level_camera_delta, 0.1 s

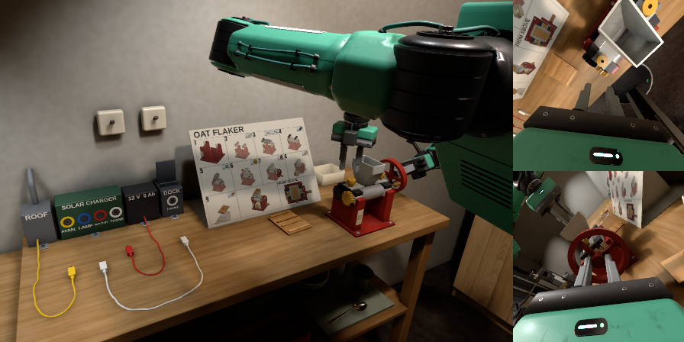R 474 470 1092, -86 15 -48, -32 56 76, 25. L 274 385 935, 0 100 1, 86 0 -51, 29. Base. Camera 1447, 1 40 92, 100 -3 0

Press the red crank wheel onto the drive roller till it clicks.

R516511470492500513489 L500500500500500500500
